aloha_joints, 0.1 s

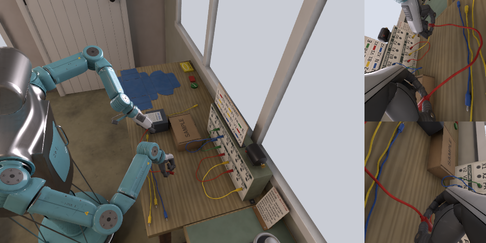R joints 63 26 -59 91 34 -81 -5, 585 -154 854, 15 -47 -87, 67 69 -27, 2, tips 17 35 105, 19 58 107, 6 45 63. L joints 103 34 -112 111 42 -55 47, 538 110 891, 24 27 -93, -72 70 1, 1, tips 17 -35 106, 19 -58 108, 7 -45 63. Torso joints 272. Base. Camera 449 -691 1800, 22 65 -73, 96 -29 3
[1.795, 0.600, -1.961, 1.942, 0.737, -0.954, 0.817, 0.02, 0.017, -0.035, 0.106, 0.019, -0.058, 0.108, 0.007, -0.045, 0.063, 1.099, 0.446, -1.035, 1.588, 0.595, -1.409, -0.091, 0.02, 0.017, 0.035, 0.105, 0.019, 0.058, 0.107, 0.006, 0.045, 0.063, 0.272, 0.000, 0.000, 0.000]

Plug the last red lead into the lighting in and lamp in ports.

[1.847, 0.656, -1.984, 1.955, 0.824, -0.820, 0.640, 0.00, 0.018, -0.040, 0.104, 0.020, -0.052, 0.105, 0.007, -0.045, 0.062, 1.151, 0.420, -1.062, 1.543, 0.709, -1.379, -0.242, 0.00, 0.017, 0.037, 0.104, 0.019, 0.053, 0.104, 0.006, 0.044, 0.063, 0.272, 0.000, 0.000, 0.000]
